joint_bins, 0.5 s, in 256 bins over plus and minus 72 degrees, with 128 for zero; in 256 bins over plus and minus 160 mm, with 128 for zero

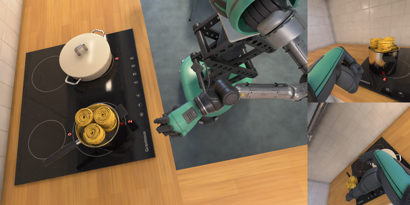R joints 109 25 -53 117 -126 85 -26, 450 88 1330, 37 91 -16, 87 -40 -28, 96, tips 15 -12 123, 21 106 124, 4 106 125, -13 107 122, -28 104 102. L joints -47 48 63 136 41 -38 68, 441 468 1022, 69 -18 -70, -63 -63 -46, 0, tips 21 -44 80, 18 -47 124, 6 -44 75, -10 -40 66, -22 -39 60. Torso joints 217. Camera 414 650 1619, 4 -38 -92, -98 18 -12

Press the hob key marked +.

128 128 128 128 128 128 128 255 128 128 128 128 128 128 128 128 128 128 128 128 128 128 128 127 128 129 127 131 129 125 0 128 128 128 128 128 128 128 128 128 128 128 128 128 128 128 128
